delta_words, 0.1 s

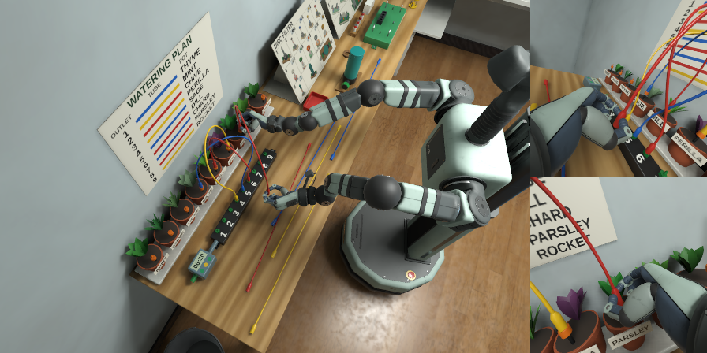R -108 1010 768, -88 33 -35, -41 -13 90, 3, tips 17 27 90, 15 48 92, 6 38 53, -9 37 46. L -5 1034 512, -76 25 60, 62 2 78, 2, tips 15 -28 90, 15 -47 91, 5 -38 53, -8 -36 47. Base. Camera 1151, -1 88 48, 100 1 0

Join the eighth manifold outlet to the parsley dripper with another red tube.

R right 4 away 1 tipaway 0 close 1t500500499i500501500m500500500r500500500 L right 0 close 2t501493497i501507496m500500500r500501500 B500500500
